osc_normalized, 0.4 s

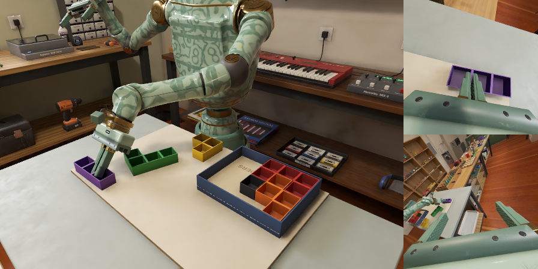R 435 -410 1135, 79 45 -42, 39 -89 -23, 110. L 738 193 836, 64 1 -77, 2 -100 0, 4. Camera 1000 815 1275, -64 -60 -48, -67 74 -3

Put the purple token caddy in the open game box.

[0.000, 0.000, 0.000, 0.000, 0.000, 0.000, -1.00, -0.006, 0.011, 0.205, 0.000, -0.001, 0.007, 1.00]
